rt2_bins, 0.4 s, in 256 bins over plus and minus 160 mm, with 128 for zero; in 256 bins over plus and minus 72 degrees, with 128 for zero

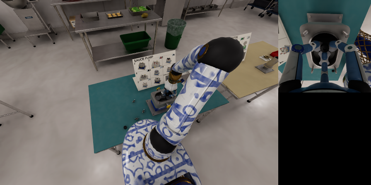R 360 -241 153, 0 -1 -100, -87 49 0, 32, tips 0 -24 147, 21 12 146, -21 12 147. Base. Head -20 54. Camera 8 125 808, 55 -20 -81, -34 -94 0

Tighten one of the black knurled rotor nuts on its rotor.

0 128 128 128 128 128 129 204 128 130 128 126 127 128 130 127 128 128 128 128 128 128
